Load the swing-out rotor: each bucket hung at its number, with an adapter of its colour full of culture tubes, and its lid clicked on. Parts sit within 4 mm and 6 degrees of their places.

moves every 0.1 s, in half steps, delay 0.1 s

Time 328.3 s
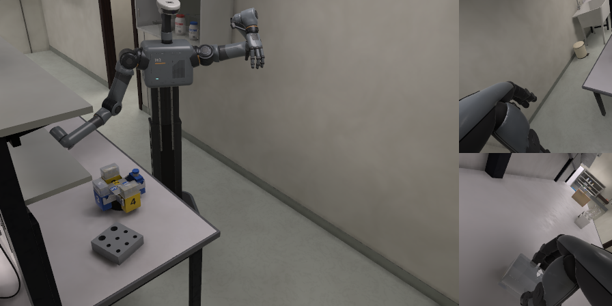C532 R266797688500600499423501563043t517515624i526574625m506574625r487540566e343735741 L535645700500600501468499595096t517513622i529394623m506393625r482393621e545652793

R500504500t502527494i499488497m500486495r500500497
Rt502529493i499487497m500486495r500500497
Rt503530493i499485497m500484495r500500497
R500500500t503528493r500500497
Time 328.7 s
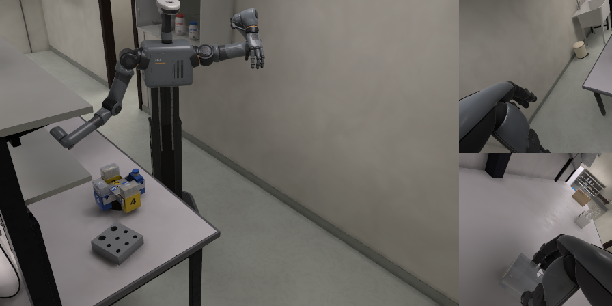C532 R266797688500600499423501563040t517517623i526573624m506573624r487540563e343735741 L535646700500600501468499595096t517513622i529394623m506393625r482393621e545652793

R500484500t502527494i499486497m500485496r500500497
R502462499500496500500t502525494i499488497m500486496r500500497
R506430498500490500500t502523495i499489498m500487496e499506523
R515404495500486500500t502521496i499490498m500488497r500501498e499506525
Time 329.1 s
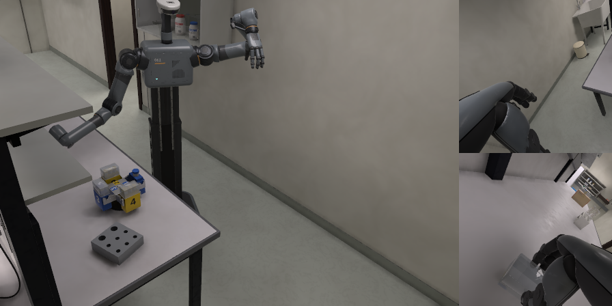C532 R266791688500600499421501562040t517516623i526573624m506573625r487540559e343736744 L535645700500600501468499595096t517513622i529394623m506393625r482393621e545652793

R534392487500480500500t502520496i499491498m500489497r500501498e507506521
R552394480502476499500t502519497e511506515
R572406469502472499500t502518497r500501499
R587422463500470500500i499491499m500490497
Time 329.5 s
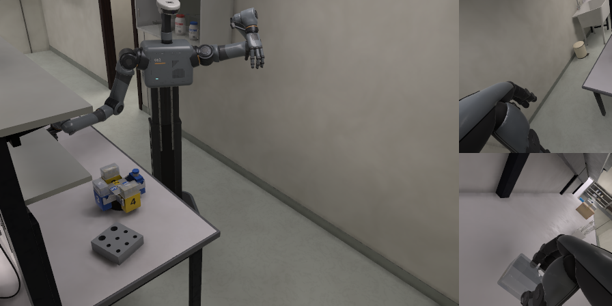C532 R275768684500600499412500548041t517516623i526573624m506573625r487541557e346738748 L535645700500600501468499595096t517513622i529394623m506393625r482393621e545652793

R598438457500468500500i499492499r500501499
R605452455502466499500t501519497m500490497
R609464454502464499500
R614474454499464498500e525506501
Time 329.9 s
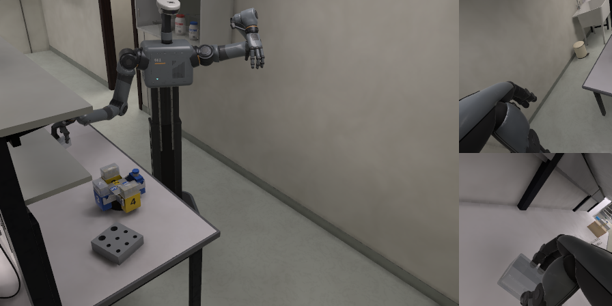C532 R297756675499600499403500525041t517516624i526573625m506573625r486543556e353740748 L535645700500600501468499595096t517513622i529394623m506393625r482393621e545652793

R615482452499462498500e523504501
R615490452500462500500t501518497e524504497
R615496452500462500500
R615498452499462498500
